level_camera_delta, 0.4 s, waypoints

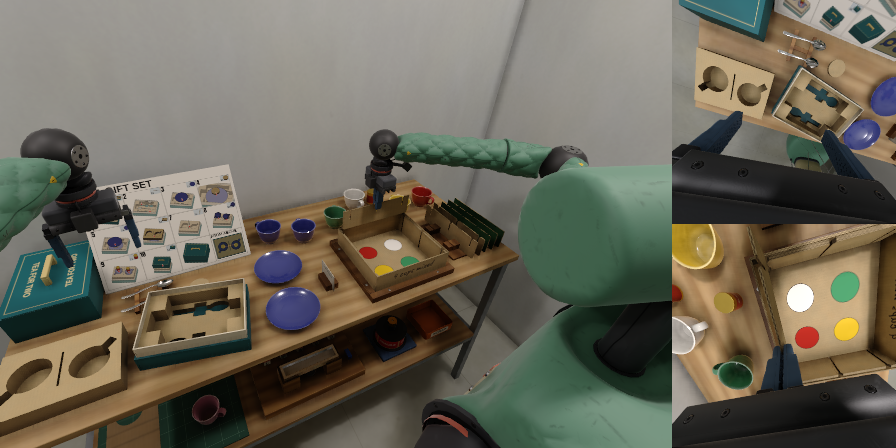R 150 599 938, 0 100 0, 44 0 -90, 2. L -462 459 526, 0 100 0, 85 0 52, 110. Base. Camera 755, 1 59 81, 100 -2 0

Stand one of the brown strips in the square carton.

R501532500500500500498 L500500500500500500500 B500500500
